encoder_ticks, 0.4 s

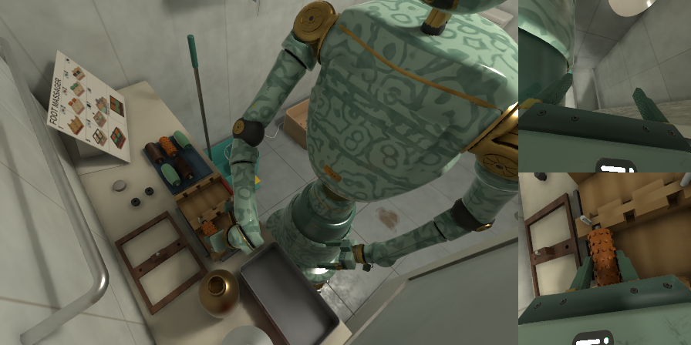R joints 50 4 -79 56 58 -115 15, 485 -142 802, 19 -56 -81, -96 5 -27, 43. L joints -21 19 -27 69 125 -25 -153, 175 135 635, 46 -62 -64, 89 29 36, 110. Torso joints 414. Base. Camera 602 141 1606, -41 -39 -83, -75 66 6
2613,2089,1148,2684,2712,735,2214,43,1804,2265,1743,2837,3471,1765,309,110,414,0,0,2048

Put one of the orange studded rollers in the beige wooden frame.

2614,2085,1150,2675,2715,737,2211,53,1804,2265,1743,2837,3471,1765,310,110,414,0,0,2048
